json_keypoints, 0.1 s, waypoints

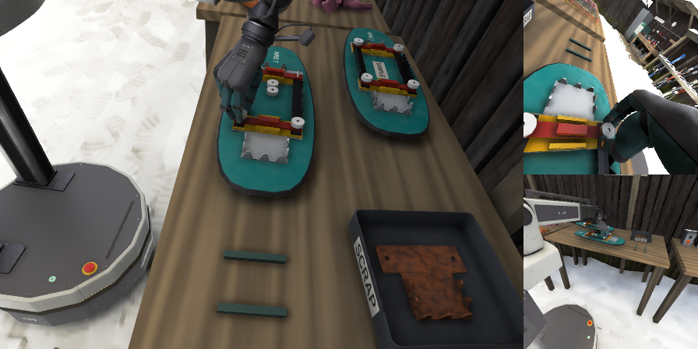R 651 -87 920, 1 0 -100, -48 -88 0, 20, tips 15 29 121, 24 64 123, 7 65 123, -8 29 65, -17 31 57. Base. Camera 705 -640 1338, 1 68 -73, 99 10 10
{"arm": {"points": [650.5, -86.4, 1040.2, 661.0, -69.2, 920.2, 641.7, -104.0, 920.1], "thumb": [15.2, 29.4, 121.4], "index": [23.8, 63.7, 122.6], "middle": [6.6, 64.7, 123.3], "ring": [-8.0, 28.5, 64.7], "little": [-17.0, 31.0, 56.5]}, "base": [0.0, 0.0, 0.000]}

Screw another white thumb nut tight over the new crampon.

{"arm": {"points": [652.0, -85.9, 1040.5, 661.3, -77.7, 920.5, 642.1, -94.8, 920.6], "thumb": [16.6, 42.1, 117.4], "index": [22.5, 57.5, 121.0], "middle": [6.2, 56.7, 119.8], "ring": [-8.1, 28.6, 63.2], "little": [-16.5, 30.5, 58.0]}, "base": [0.5, 0.0, 0.000]}
